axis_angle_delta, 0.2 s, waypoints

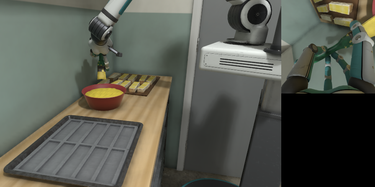R 677 137 1049, 61 -63 -48, 72 69 0, 18, tips 0 -17 147, 89 -29 145, 10 13 147, -11 14 147, -96 -31 142. Base. Camera -24 902 1205, 49 -80 -34, -85 -52 2

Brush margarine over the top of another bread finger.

position: 2.2 -3.0 0.0; rotation: 0.37 0.19 -0.91 7.8; gripper: 0.3; thumb: -0.1 3.0 -2.1; index: 0.1 0.0 0.0; middle: 0.1 -2.0 -1.0; ring: 0.2 -2.4 -1.3; little: 0.0 0.0 0.0
base: 0.0 0.0 0.0
